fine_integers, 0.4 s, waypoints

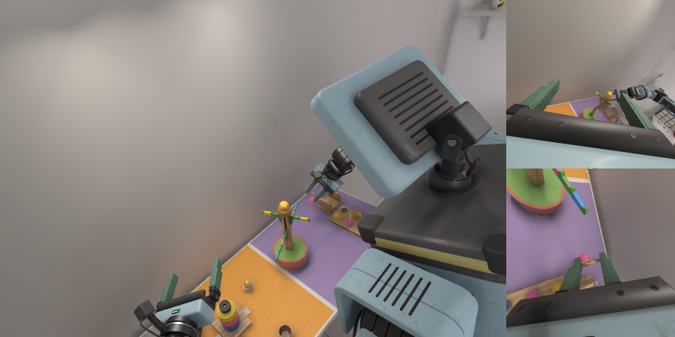R 548 -147 154, 46 32 -83, 88 -2 48, 33. L 428 419 397, 70 -71 -7, -65 -68 34, 110. Base. Camera -16 535 951, 65 -49 -58, -68 -72 -16
54816,-14740,15357,19758,21107,8713,3304,42751,41942,39691,18290,-4168,14796,11000,0,0,0

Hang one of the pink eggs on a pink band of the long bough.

56755,-8782,16331,15421,25747,9365,3130,42759,41951,39670,18289,-4165,14791,11000,-12,-12,0
